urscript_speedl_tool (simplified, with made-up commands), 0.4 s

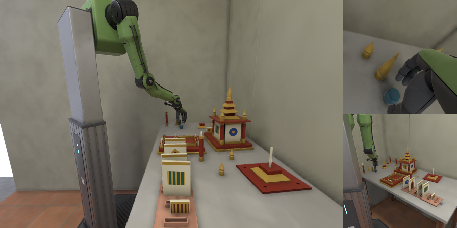R 67 302 1198, 0 100 0, 61 0 79, 47, tips 15 16 124, 23 78 126, 6 78 125, -10 40 66. Base. Camera 354, -1 19 98, 100 3 0

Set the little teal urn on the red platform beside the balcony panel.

speedl(in_tool([0.000, 0.002, 0.050, 0.00, 0.00, 0.00]), a=5)
rq_move(130)
set_thumb([0.000, 0.000, 0.000])
set_index([0.000, 0.000, 0.000])
set_middle([0.000, 0.000, 0.000])
set_ring([0.000, 0.000, 0.000])
set_base([0.000, 0.000, 0.000])
